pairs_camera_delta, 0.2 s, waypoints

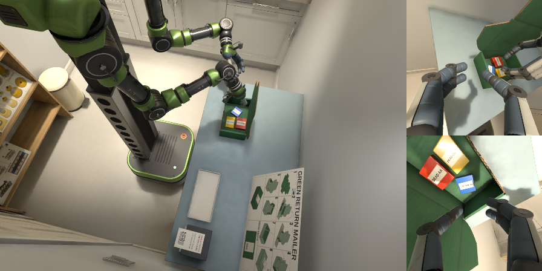R 176 -184 1275, 15 21 97, -68 -69 25, 41, tips 0 -29 146, 12 29 147, -12 28 147. L 187 -335 1308, 50 81 30, -53 56 -64, 26, tips 0 22 146, 12 -21 147, -12 -21 147. Base. Camera 2105, 1 -41 -91

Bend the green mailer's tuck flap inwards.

R: position x=+6 y=-15 z=-8 rotation rx=+7.9 ry=+6.5 rz=+7.6 grip=-5 thumb thumb_x=+0 thumb_y=+1 thumb_z=+0 index index_x=+0 index_y=-1 index_z=+0 middle middle_x=+0 middle_y=-1 middle_z=+0 | L: position x=+0 y=+0 z=+0 grip=+1 thumb thumb_x=+0 thumb_y=+0 thumb_z=+0 index index_x=+0 index_y=+0 index_z=+0 middle middle_x=+0 middle_y=+0 middle_z=+0
